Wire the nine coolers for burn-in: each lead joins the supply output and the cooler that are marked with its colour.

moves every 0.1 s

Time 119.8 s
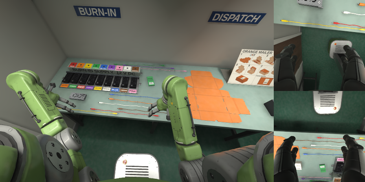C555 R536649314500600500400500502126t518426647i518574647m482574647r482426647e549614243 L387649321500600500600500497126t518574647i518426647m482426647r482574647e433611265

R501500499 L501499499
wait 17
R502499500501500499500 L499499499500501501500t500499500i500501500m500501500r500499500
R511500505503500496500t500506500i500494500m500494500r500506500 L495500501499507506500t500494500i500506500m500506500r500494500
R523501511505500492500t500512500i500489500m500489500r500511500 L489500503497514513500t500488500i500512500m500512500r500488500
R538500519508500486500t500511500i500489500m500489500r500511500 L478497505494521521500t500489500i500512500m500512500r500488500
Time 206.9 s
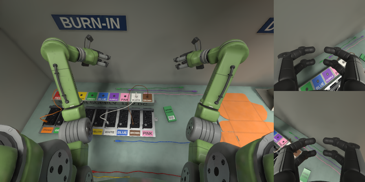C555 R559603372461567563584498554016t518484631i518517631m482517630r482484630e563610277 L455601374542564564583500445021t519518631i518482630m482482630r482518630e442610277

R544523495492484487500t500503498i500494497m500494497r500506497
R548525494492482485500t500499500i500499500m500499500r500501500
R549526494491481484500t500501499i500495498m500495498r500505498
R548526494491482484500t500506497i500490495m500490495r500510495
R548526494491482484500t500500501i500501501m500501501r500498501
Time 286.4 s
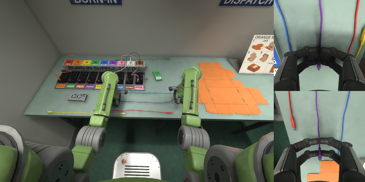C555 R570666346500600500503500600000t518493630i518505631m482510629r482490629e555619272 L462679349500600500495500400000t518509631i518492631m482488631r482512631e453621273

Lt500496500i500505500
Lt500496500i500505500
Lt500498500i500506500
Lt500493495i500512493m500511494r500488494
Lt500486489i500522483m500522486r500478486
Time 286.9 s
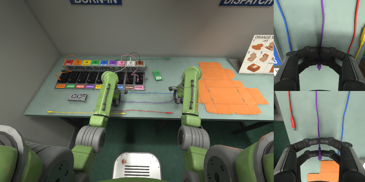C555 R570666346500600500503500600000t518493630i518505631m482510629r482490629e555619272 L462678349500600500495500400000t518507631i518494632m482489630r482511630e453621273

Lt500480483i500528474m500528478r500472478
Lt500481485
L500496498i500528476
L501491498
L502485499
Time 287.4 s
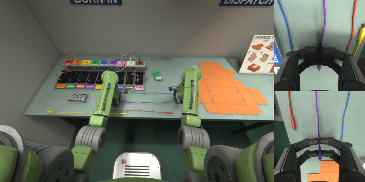C555 R570666345500600500503500600000t518493630i518505631m482510629r482490629e555619271 L463677349500600500495500400000t518507631i518494631m482490629r482510629e454621272

L502483499
L501488499
L501495499
hold
hold
hold
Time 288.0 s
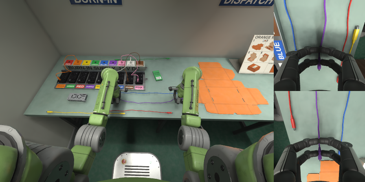C555 R570666345500600500503500600000t518493630i518505631m482510629r482490629e555619271 L463672349500600500495500400000t518507631i518494631m482490629r482510629e454619273

L499499499
hold
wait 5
R498492495 L501491495
R497483492 L501480490
R496474493 L502468485502499500500
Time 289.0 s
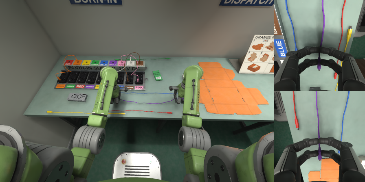C555 R569661343500600500503500600000t518493630i518505631m482510629r482490629e554618270 L464666346500600500495500400000t518507631i518494631m482490629r482510629e454617271

R495467497 L503460481503499500500
R494463504 L504456479505499500500e499488480
R494464508 L504455480506499500500e499496482
R494463506e500485508 L504455480505499499500e499495485
R494467501e500498507 L503460481504499500500e499491488
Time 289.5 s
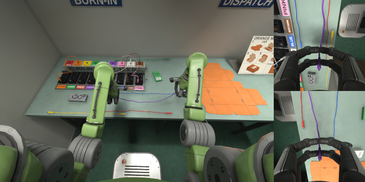C555 R566644346500600500503500600000t518493630i518505631m482510629r482490629e554608274 L466644336500599511497511401000t518507631i518494631m482490629r482510629e453614261

R497479500 L502475488502499500500
R499491499 L500491495
hold
hold
hold
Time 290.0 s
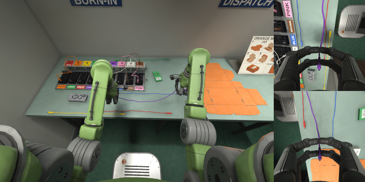C555 R566641346500600500503500600000t518493630i518505631m482510629r482490629e554606275 L466641334500599512498512401000t518507631i518494631m482490629r482510629e453612259

L500499499
R499499498
R497500498
hold
hold
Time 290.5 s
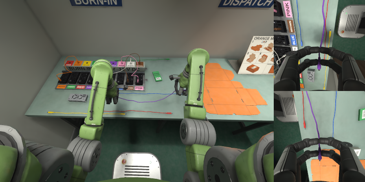C555 R565641346500600500503500600000t518493630i518505631m482510629r482490629e554606275 L466641334500599512498512401000t518507631i518494631m482490629r482510629e453612259

R500499500
hold
hold
B501502500
B501504500
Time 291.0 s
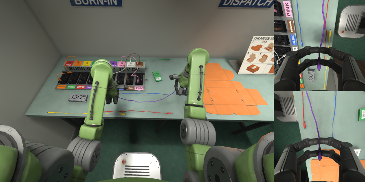C555 R565641346500600500503500600000t518493630i518505631m482510629r482490629e554606275 L466641334500599512498512401000t518507631i518494631m482490629r482510629e453612259

R499499499 B501505500
B502505500
B503507500
B503508500
B503508500
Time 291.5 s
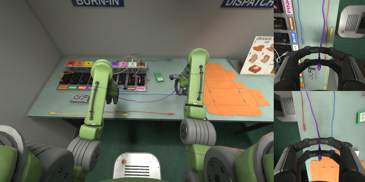C555 R565641346500600500503500600000t518493630i518505631m482510629r482490629e554606275 L466641334500599512498512401000t518507631i518494631m482490629r482510629e453612259

B503509500
B503510500
B503510500
B504509501
B504509501
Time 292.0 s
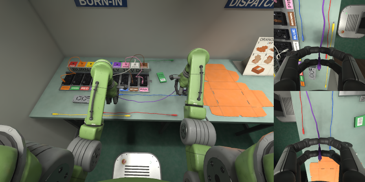C555 R565641346500600500503500600000t518493630i518505631m482510629r482490629e555606275 L466641334500599512498512401000t518507631i518494631m482490629r482510629e454612259

B503509500
B503509500
B503508500
B502507500
B502506500
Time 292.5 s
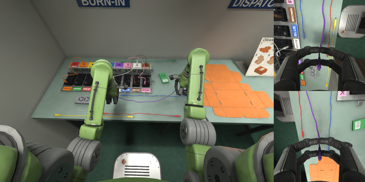C555 R565641346500600500503500600000t518493630i518505631m482510629r482490629e555606275 L466641334500599512498512401000t518507631i518494631m482490629r482510629e453612258

B502505500
B502504500
hold
hold
B500501500
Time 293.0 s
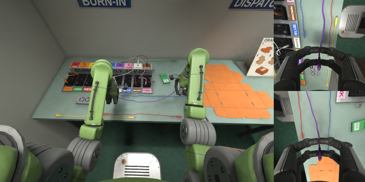C555 R565641346500600500503500600000t518493630i518505631m482510629r482490629e554606275 L466641334500599512498512401000t518507631i518494631m482490629r482510629e453612258

B500502500
B501503500
B502504500
B502506500
B502507500
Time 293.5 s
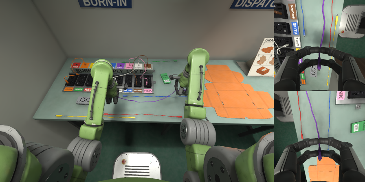C555 R565641346500600500503500600000t518493630i518505631m482510629r482490629e554606275 L466641334500599512498512401000t518507631i518494631m482490629r482510629e453612259

B503508500
B503508500
B503509500
B503509501
B504510501
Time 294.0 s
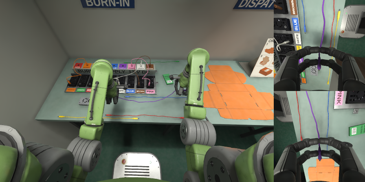C555 R565641346500600500503500600000t518493630i518505631m482510629r482490629e554606275 L466641334500599512498512401000t518507631i518494631m482490629r482510629e453612259

B504510500
B503509500
B503509500
B503509500
B503508500
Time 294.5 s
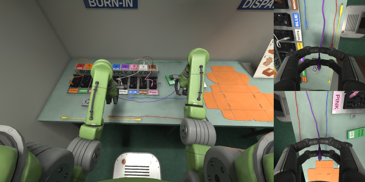C555 R565641346500600500503500600000t518493630i518505631m482510629r482490629e554606275 L466641334500599512498512401000t518507631i518494631m482490629r482510629e453612259

B502506500
B502506500
B502505500
B501503500
B501502500
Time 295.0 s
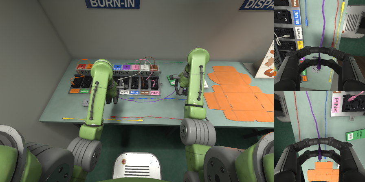C555 R565641346500600500503500600000t518493630i518505631m482510629r482490629e554606275 L466641334500599512498512401000t518507631i518494631m482490629r482510629e453612258

hold
hold
B500502500
B501504500
B502505500
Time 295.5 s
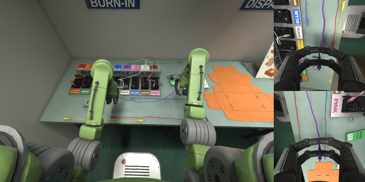C555 R565641346500600500503500600000t518493630i518505631m482510629r482490629e554606275 L466641334500599512498512401000t518507631i518494631m482490629r482510629e453612259

B502506500
B502507500
B503508500
B503508501
B503509501
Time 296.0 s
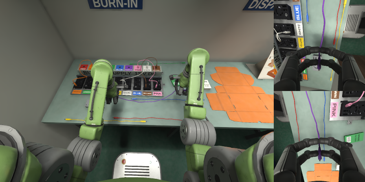C555 R565641346500600500503500600000t518493630i518505631m482510629r482490629e554606275 L466641334500599512498512401000t518507631i518494631m482490629r482510629e453612259

B504509500
B504510500
B503510500
B503510500
B503509500
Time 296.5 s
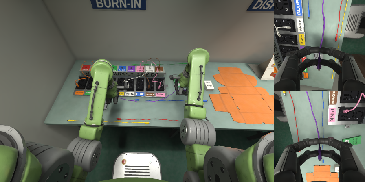C555 R565641346500600500503500600000t518493630i518505631m482510629r482490629e555606275 L466641334500599512498512401000t518507631i518494631m482490629r482510629e454612258

B503508500
B503507500
B503506500
B502506500
B501505500
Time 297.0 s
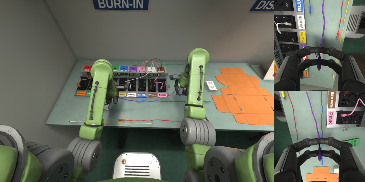C555 R565641346500600500503500600000t518493630i518505631m482510629r482490629e554606274 L466641334500599512498512401000t518507631i518494631m482490629r482510629e453612258

hold
B501501500
hold
B501502500
B501503500
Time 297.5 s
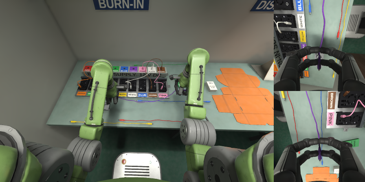C555 R565641346500600500503500600000t518493630i518505631m482510629r482490629e554606275 L466641334500599512498512401000t518507631i518494631m482490629r482510629e453612259

B502505500
B502507500
B503508500
B503509501
B503509501
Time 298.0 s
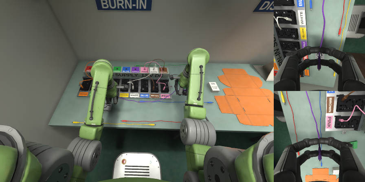C555 R565641346500600500503500600000t518493630i518505631m482510629r482490629e555606275 L466641334500599512498512401000t518507631i518494631m482490629r482510629e453612259

B503509500
B503509500
B503508500
B503507500
B502506500
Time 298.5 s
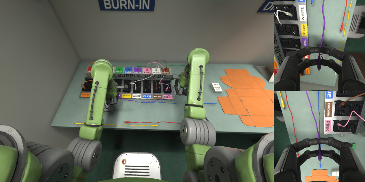C555 R565641346500600500503500600000t518493630i518505631m482510629r482490629e554606275 L466641334500599512498512401000t518507631i518494631m482490629r482510629e453612259

B501504500
hold
hold
hold
hold
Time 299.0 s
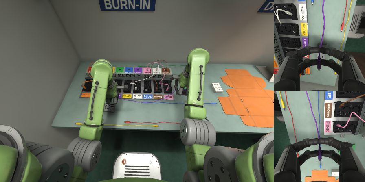C555 R565641346500600500503500600000t518493630i518505631m482510629r482490629e554606275 L466641334500599512498512401000t518507631i518494631m482490629r482510629e453612259

hold
hold
hold
hold
R498499500501502502500 L504492508502497496500e501499508
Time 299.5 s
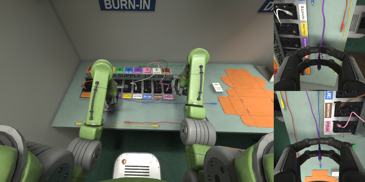C555 R565641346500600500503500600000t518493630i518505631m482510629r482490629e554606275 L466640335501599512498512401000t518507631i518494631m482490629r482510629e453612259

R496498503502505504500 L509483520504494491500e501498517
R494498506503508506500e501499502 L514474533507491485500e501496527
R492498508504510507500 L518468544509488481500
R491498508504510508500 L520466549510486479500
R491497508504511509500 L521467550511486477500
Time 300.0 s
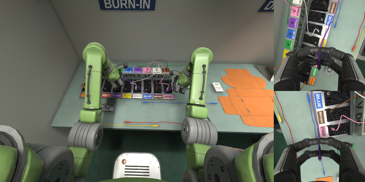C555 R561639350488599507520496598000t518493630i518505631m482510629r482490629e555605275 L476624357528592528524522405000t518507631i518494631m482490629r482510629e453608273

R491497507505511509500 L522471550512486476500
R491498507505511508500 L521474551512485477500
R492498507504511508500 L521478552512484476500
R492497507504511509500 L521481551512484476500
R492497508505511509500 L520484551512485477500
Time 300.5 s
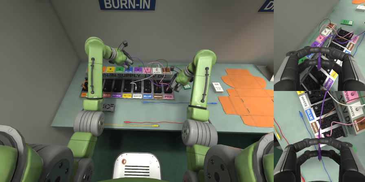C555 R556638355476595518539493592000t518493630i518505631m482510629r482490629e556607274 L488613383549569552556521420000t518507631i518494631m482490629r482510629e453610285

R492498507505511508500 L520485551513485476500
R492498507505510508500 L520488550513484476500
R491498507504510509500e501512498 L520495547513485477500e504507504
R492498507504511509500 L519511542514487477500
R492497507505511508500 L515529535514488479500
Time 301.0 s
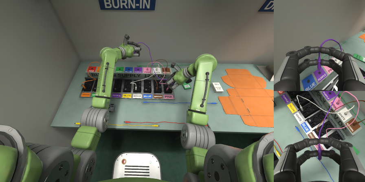C555 R551637360466588533560494580000t518493630i518505631m482510629r482490629e556612271 L500610413554528579582504442000t518507631i518494631m482490629r482510629e456614290

R492498507505511508500 L509547521513492484500
R491498507504511508500i500471475 L503559507512496489500
R491498506504510508500 L500562500511498493500
R492498505504510508500 L499559498509499495500
R494498504504508507500 L500547501506499496500
